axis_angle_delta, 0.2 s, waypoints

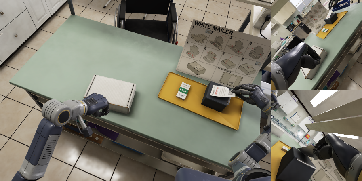R 512 -447 988, 68 56 -47, 28 39 88, 0, tips 16 43 123, 21 52 126, 3 51 124, -11 43 119, -28 49 109. L 460 187 1029, 10 -14 -99, -57 81 -17, 0, tips 15 -41 124, 21 -51 126, 4 -51 125, -13 -51 121, -27 -53 109. Base. Camera 100 135 1753, 53 -11 -84, -15 -99 4

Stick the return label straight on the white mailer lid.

right position: 0.6 0.9 2.3; rotation: 0.81 -0.58 -0.02 2.1; thumb: 0.5 3.2 -1.9; index: -0.2 -2.3 -1.3; middle: 0.2 -1.0 -0.6; ring: 0.0 -0.1 -0.1; little: 0.0 0.1 0.0
left position: 0.0 -0.1 0.0; thumb: 0.0 -0.3 -0.1; index: 0.0 0.3 -0.1; middle: 0.0 0.0 0.0; little: 0.0 0.0 0.0
base: 0.0 -0.1 0.0
